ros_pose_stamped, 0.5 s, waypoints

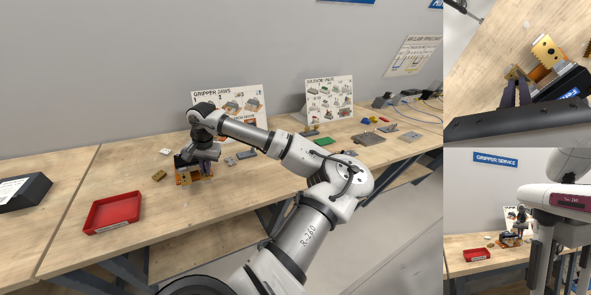R 634 -130 971, 0 0 -100, 60 80 0, 9. Base. Camera 250 -33 1384, 73 -31 -61, -39 -92 0
pose: {position: {x: 0.6344, y: -0.1296, z: 0.9714}, orientation: {x: -0.318, y: -0.948, z: 0.000, w: 0.000}}
gripper: {position: 0.0091}
base: {forward: 0.0000, left: 0.0000, turn_left: 0.000}

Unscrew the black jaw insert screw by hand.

pose: {position: {x: 0.6347, y: -0.1289, z: 0.9714}, orientation: {x: 0.215, y: -0.977, z: -0.001, w: -0.003}}
gripper: {position: 0.0064}
base: {forward: -0.0001, left: 0.0001, turn_left: 0.000}
